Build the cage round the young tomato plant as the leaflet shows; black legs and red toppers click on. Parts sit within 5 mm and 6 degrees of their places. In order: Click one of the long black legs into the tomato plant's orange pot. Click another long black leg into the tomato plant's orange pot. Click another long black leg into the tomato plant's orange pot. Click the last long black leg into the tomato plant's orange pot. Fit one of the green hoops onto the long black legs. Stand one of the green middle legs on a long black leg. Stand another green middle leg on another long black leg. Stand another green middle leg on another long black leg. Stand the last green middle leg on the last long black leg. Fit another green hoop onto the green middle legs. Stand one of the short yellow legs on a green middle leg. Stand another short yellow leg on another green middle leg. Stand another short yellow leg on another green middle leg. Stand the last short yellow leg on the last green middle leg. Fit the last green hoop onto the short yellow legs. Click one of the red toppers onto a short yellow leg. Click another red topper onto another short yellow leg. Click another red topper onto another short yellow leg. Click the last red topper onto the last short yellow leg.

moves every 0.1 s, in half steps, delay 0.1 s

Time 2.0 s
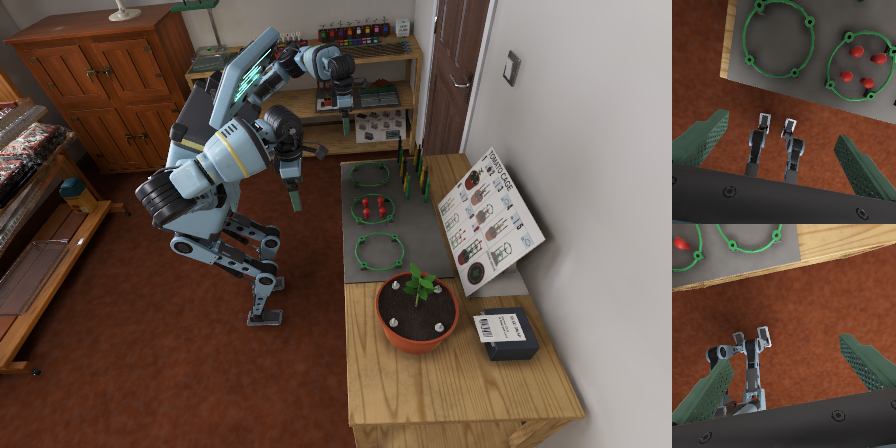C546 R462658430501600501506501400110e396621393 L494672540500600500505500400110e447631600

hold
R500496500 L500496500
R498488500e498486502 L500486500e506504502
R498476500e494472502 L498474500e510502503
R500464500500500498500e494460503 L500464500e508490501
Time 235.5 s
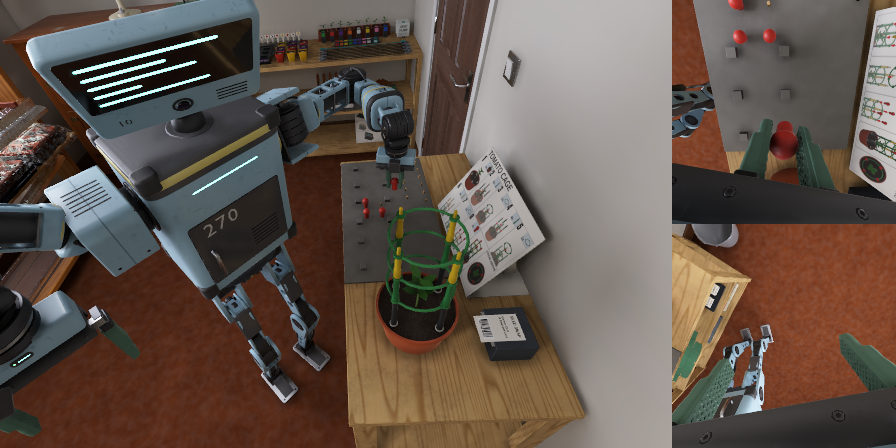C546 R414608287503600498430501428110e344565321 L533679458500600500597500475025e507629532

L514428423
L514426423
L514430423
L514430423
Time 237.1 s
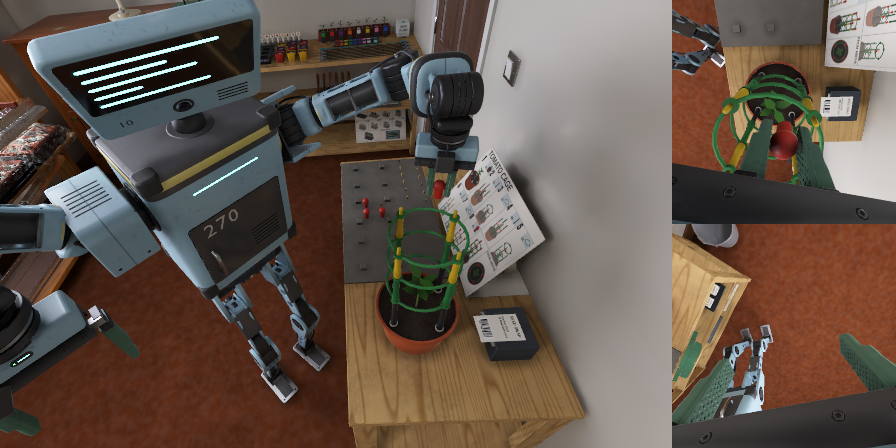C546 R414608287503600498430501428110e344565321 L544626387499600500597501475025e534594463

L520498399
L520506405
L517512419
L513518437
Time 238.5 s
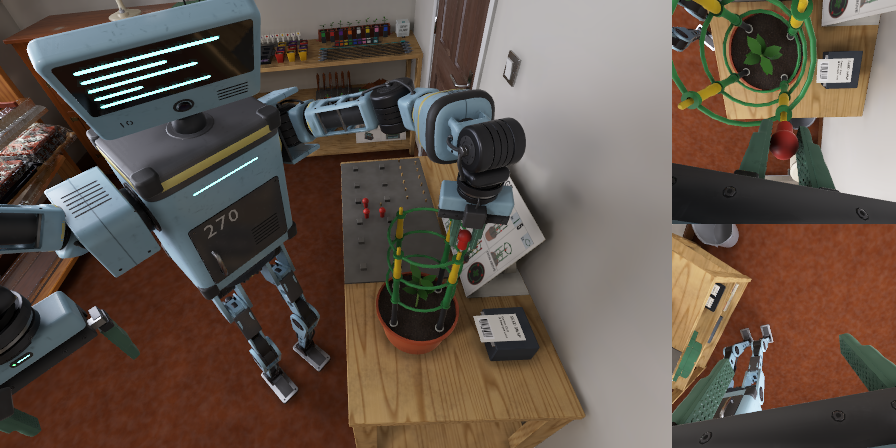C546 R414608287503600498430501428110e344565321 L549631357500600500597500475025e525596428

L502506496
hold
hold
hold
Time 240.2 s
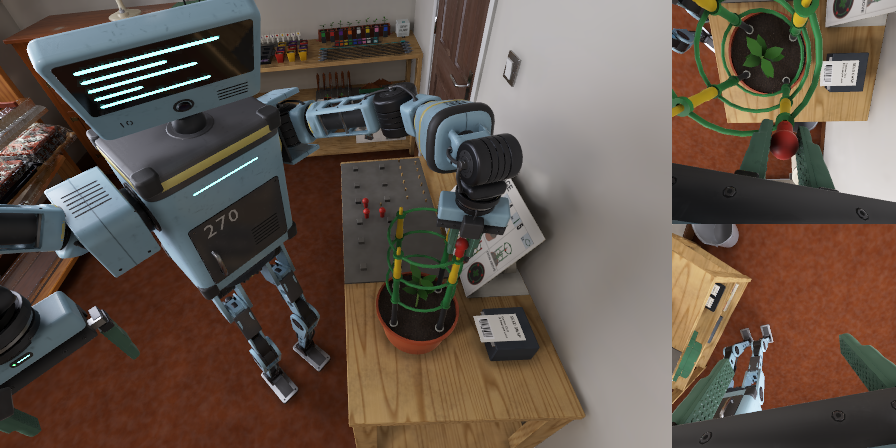C546 R414608287503600498430501428110e344565321 L549637357498600501597502475024e527599429

L500508500e500500502
L500512500
L502510500
L502510500
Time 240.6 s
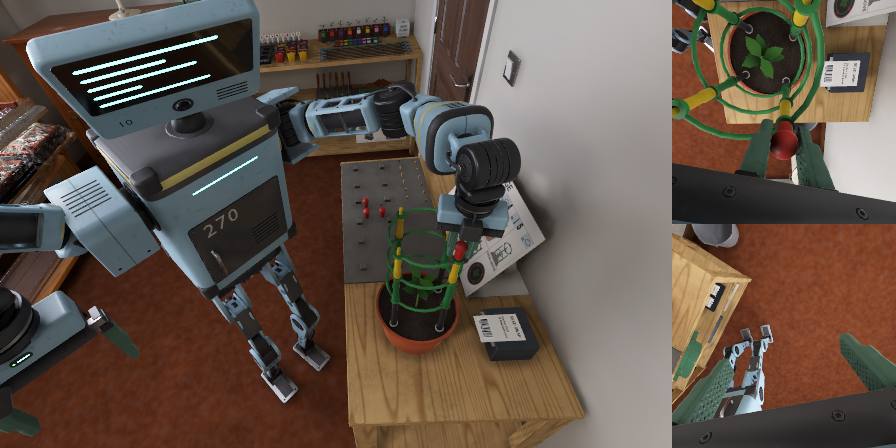C546 R414608287503600498430501428110e344565321 L549639357498600501597502475024e527599429

L500510500
L500514500
L500518500
L502524500
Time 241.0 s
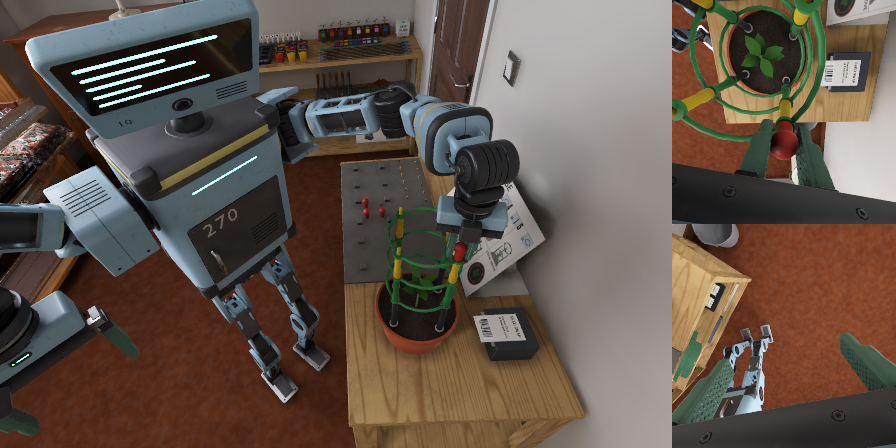C546 R414608287503600498430501428110e344565321 L549640357498600500597502475024e527599429

L502528500
L502530500
L502534500
R504500498 L504496500500500500500
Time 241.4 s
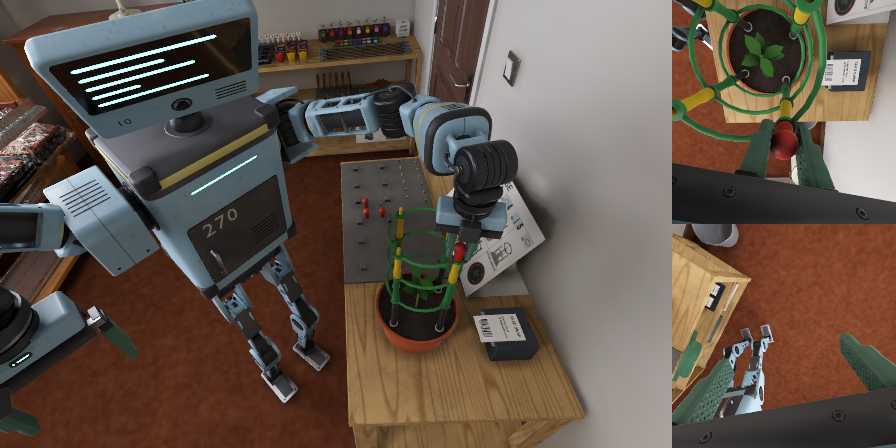C546 R414608287503600498430501428110e344565321 L549640357499600500597501475024e527599430

L504492500
L502492500500500500500
hold
hold
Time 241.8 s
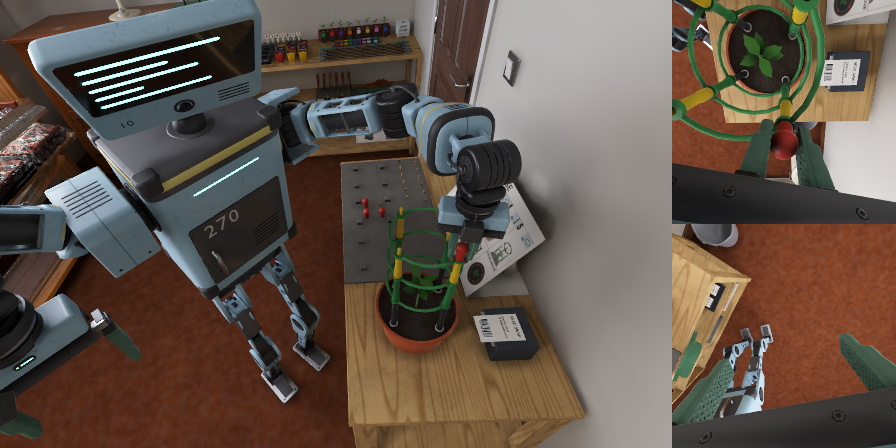C546 R414608287503600498430501428110e344565321 L550640357498600500597502475024e528599430

hold
L500494500
hold
hold
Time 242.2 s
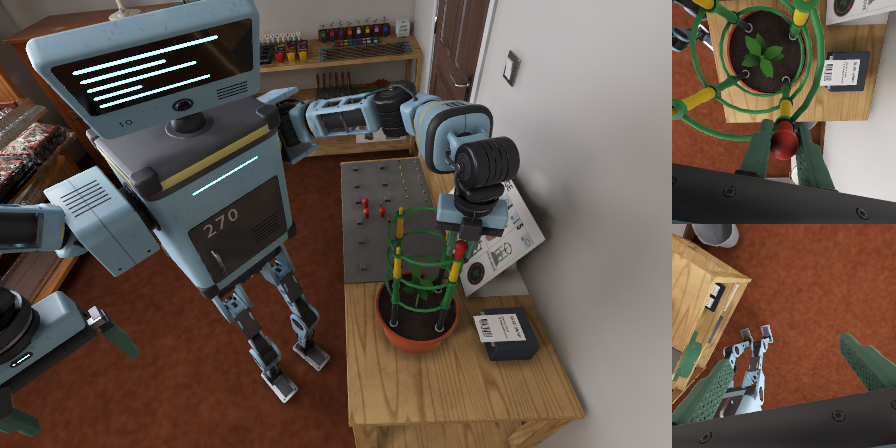C546 R414608287503600498430501428110e344565321 L549638357498600500597502475024e527598430

L500500500502500500500
hold
L500502500
hold
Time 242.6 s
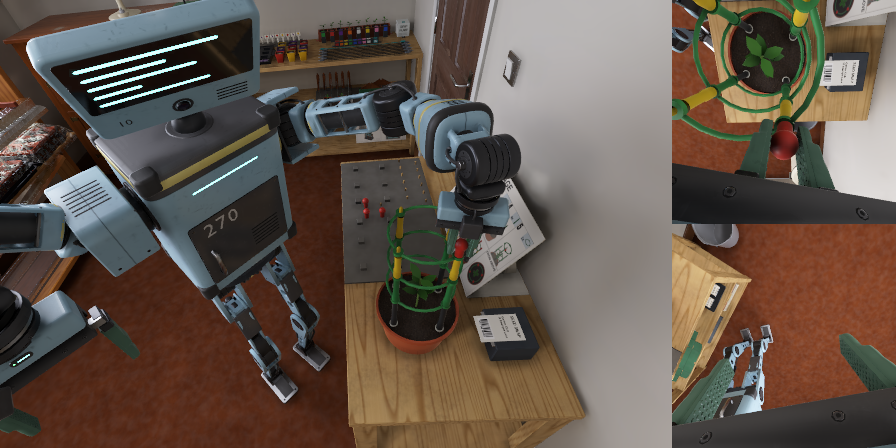C546 R414608287503600498430501428110e344565321 L549638357498600501597502475024e527598429

hold
L500486500500500500507
L500472500
L500468500
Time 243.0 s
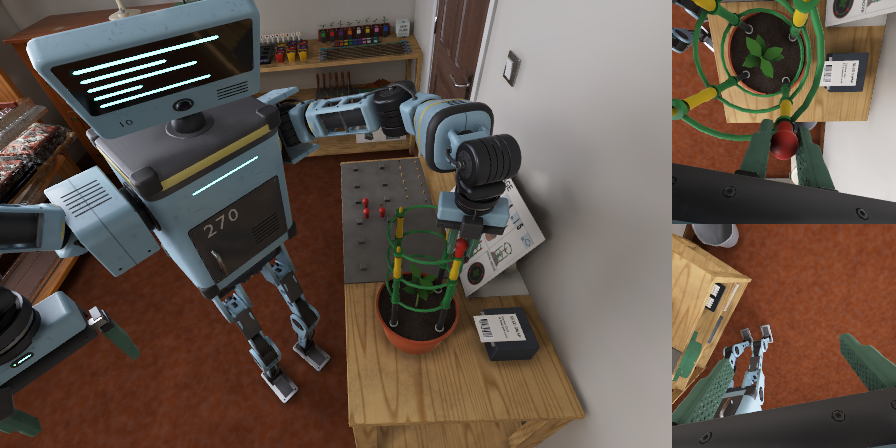C546 R414608287503600498430501428110e344565321 L549637357498600501597502475024e527598429

L500476500
L500488500
hold
hold
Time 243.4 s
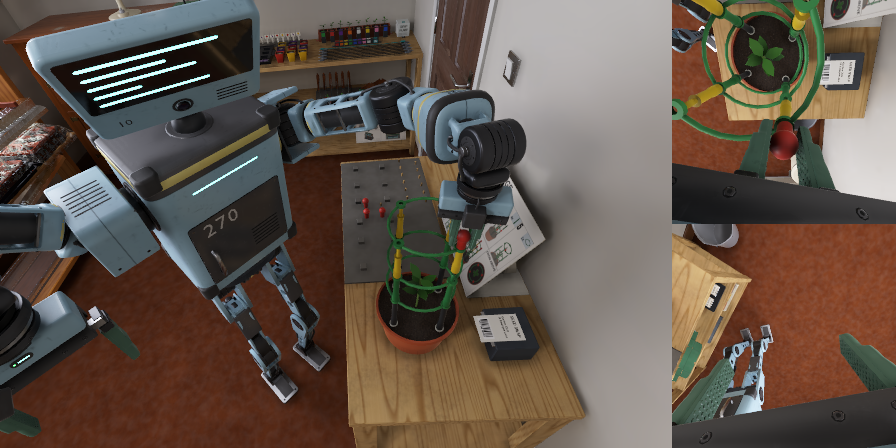C546 R414608287503600498430501428110e344565321 L549631357499600501597502475025e525595428

hold
hold
L500500498500500502500
L500502498502500504500
L500504498
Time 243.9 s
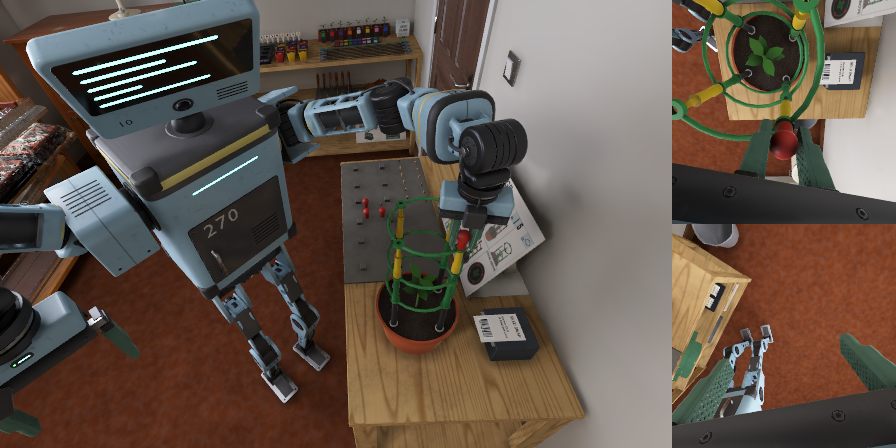C546 R414608287503600498430501428110e344565321 L549631357498600501597503475025e525595428

L500506498
L500506500
L500508500
L500510500
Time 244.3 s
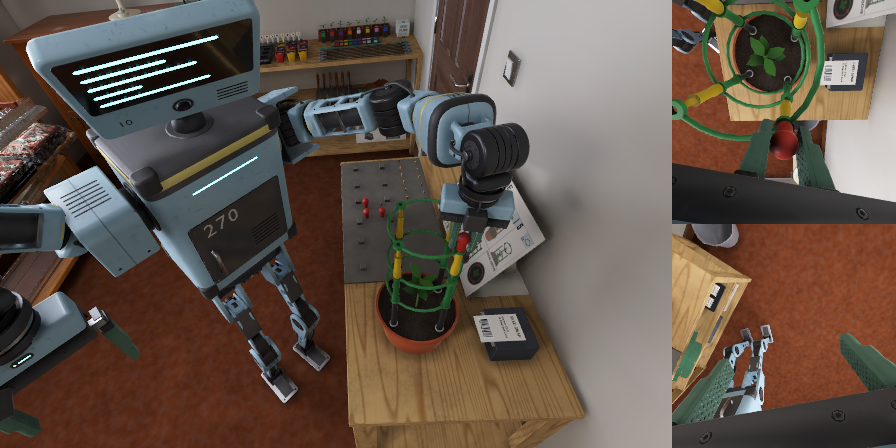C546 R414608287503600498430501428110e344565321 L549633357497600501597503475025e525596427

L500510500
hold
L500502500
hold
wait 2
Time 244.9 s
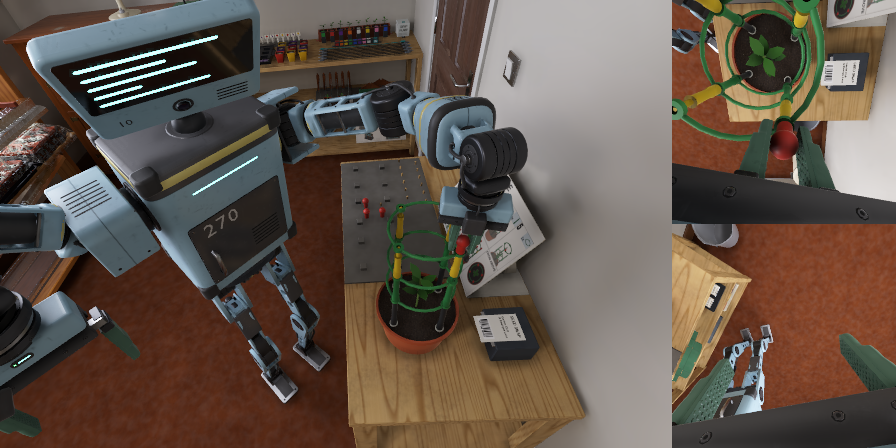C546 R414608287503600498430501428110e344565321 L549634357497600501597503475025e525597427

L502502500
L502506502
L500510502
L500512500
L500512500
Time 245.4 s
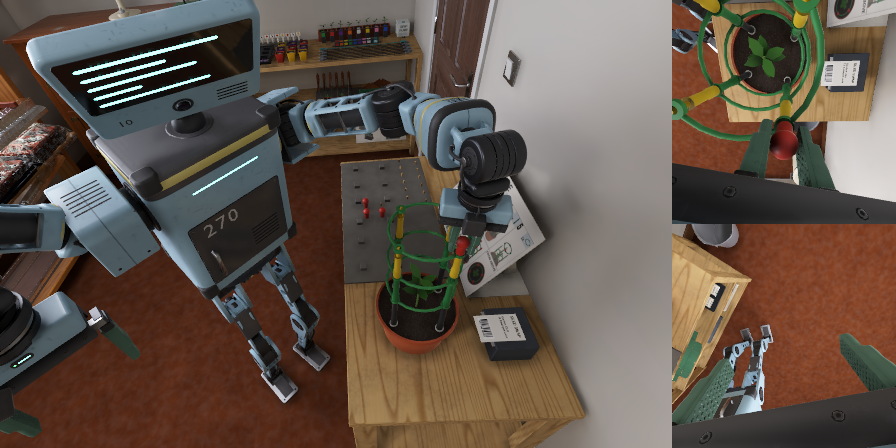C546 R414608287503600498430501428110e344565321 L549636357497600501597503475025e526598428

L500512500
L500510500
L500510500
L500510500
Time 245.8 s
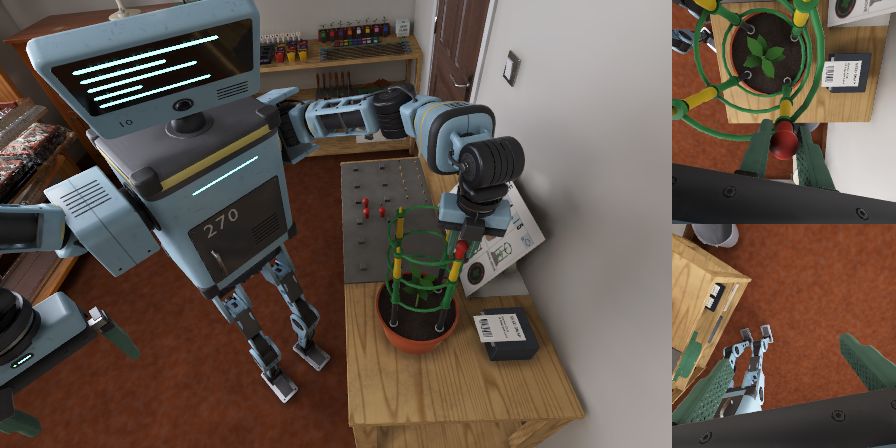C546 R414608287503600498430501428110e344565321 L549638357497600501597504475025e526599428

L500510500
L500508500
hold
hold
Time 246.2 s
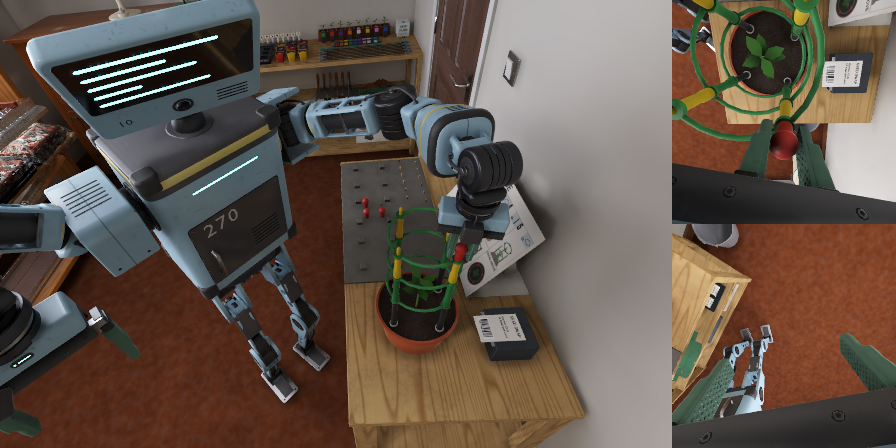C546 R414608287503600498430501428110e344565321 L549640357497600501597503475025e527599428

L500502500500500500515
hold
hold
R500500500
L500498500
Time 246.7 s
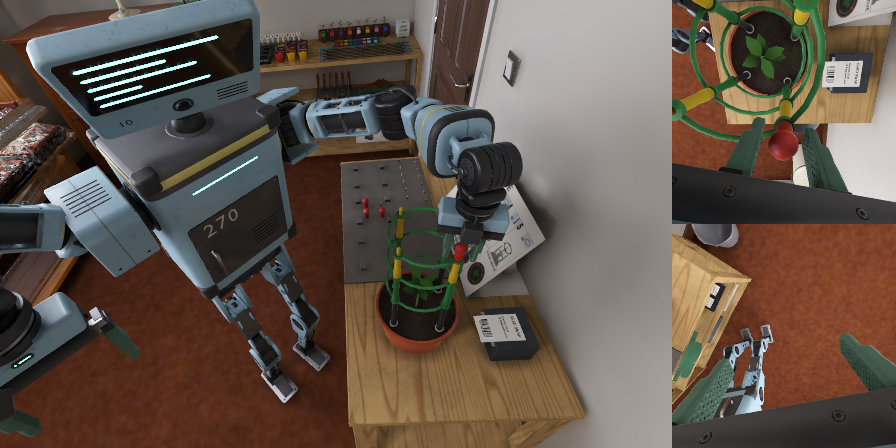C546 R414608287503600498430501428110e344565321 L549640357497600501597503475040e527600429

hold
L500494500
L500476500
L500456504
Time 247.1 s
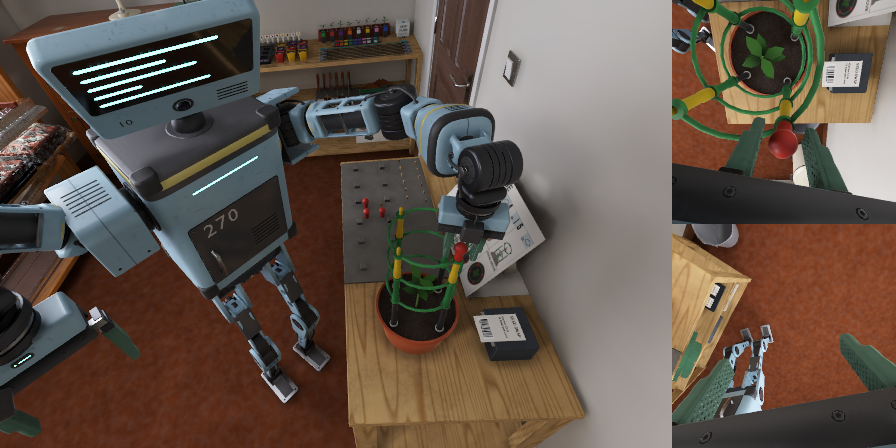C546 R414608287503600498430501428110e344565321 L549639357497600501597504475040e527599428

L494438524
L488438547500498500500
L484456577498496500500
L482482599500494500503
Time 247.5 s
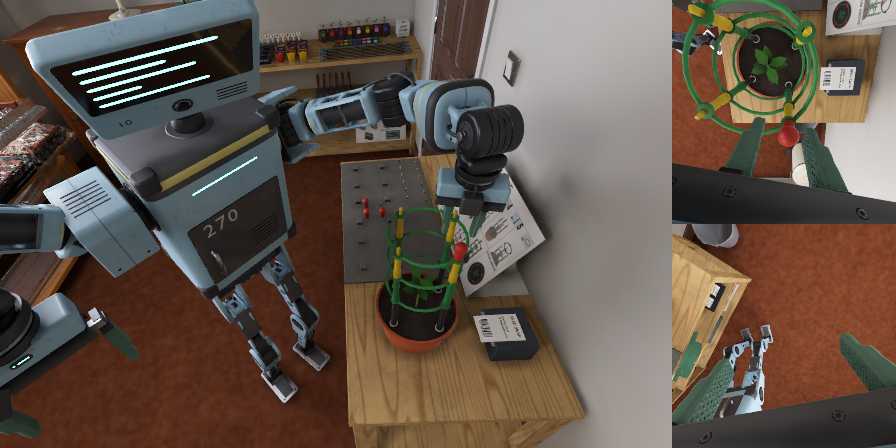C546 R414608287503600498430501428110e344565321 L548627364497600501597503476040e527594433

L481502609500494500500e528500619
L477514607500494502500e520508618
L475526604500494502500
L478536601502494500500
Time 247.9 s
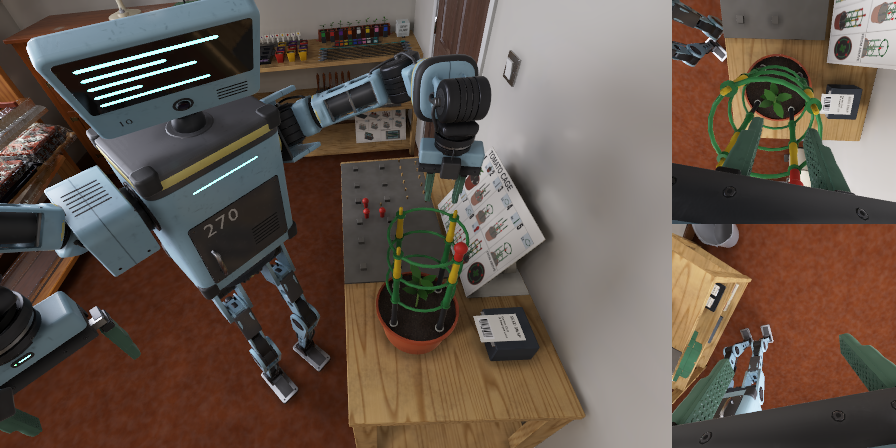C546 R414608287503600498430501428110e344565321 L543628390498600500598502481043e534595464

L480542599502492500500
L480548597500492502500
L480554595500492502500
L481558591502492500500
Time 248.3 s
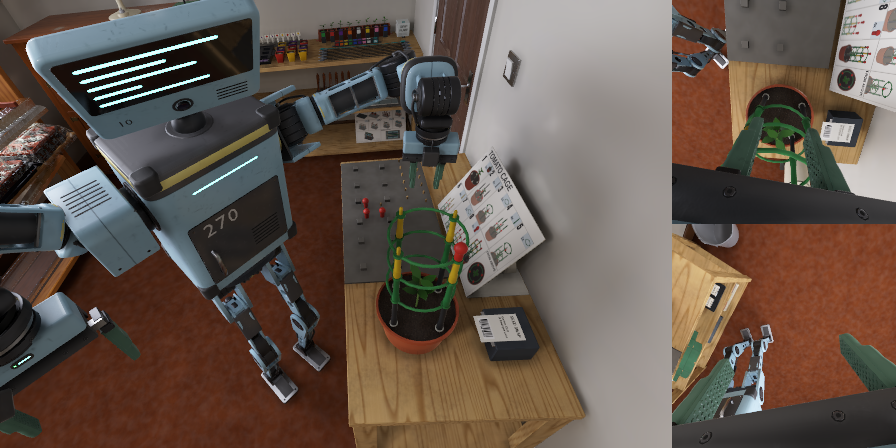C546 R414608287503600498430501428110e344565321 L540637409498600500599502486043e535601481

L481560589502492500500
L481562587500492500500
L483564587500492500500
L483566585500492500500
